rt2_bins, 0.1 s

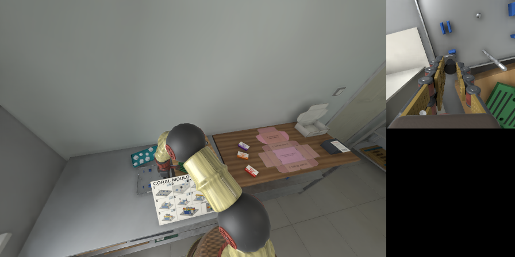R 499 311 927, -1 -1 -100, 100 -9 -1, 19. Base. Camera 60 188 1833, 71 -8 -70, -10 -99 0

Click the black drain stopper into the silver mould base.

0 127 128 126 128 128 128 237 128 128 128
